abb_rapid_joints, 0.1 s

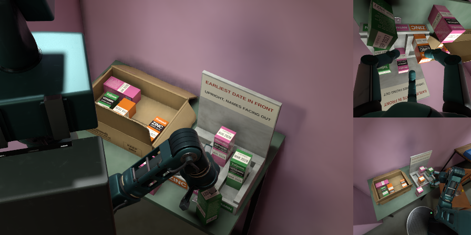R joints 90 6 128 -3 -112 -108, 158 -341 957, 58 -13 -80, 76 43 48, 62, tips 0 -40 152, 34 20 152, -34 19 152. Torso joints 722. Camera -525 -99 2002, 63 -17 -76, -22 -97 3
MoveAbsJ [90.3,5.6,128.3,-2.8,-112.1,-107.7], vmax, fine, tool0;
g_MoveTo 62.0;
Set_thumb [0.0,-39.6,152.4];
Set_index [34.3,19.8,152.3];
Set_middle [-33.5,19.3,152.4];
Set_torso [721.8];

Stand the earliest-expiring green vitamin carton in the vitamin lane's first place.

MoveAbsJ [84.6,7.3,128.1,-15.9,-108.6,-119.5], vmax, fine, tool0;
Set_thumb [0.0,-39.8,152.4];
Set_index [34.8,19.6,152.4];
Set_middle [-33.7,19.6,152.4];
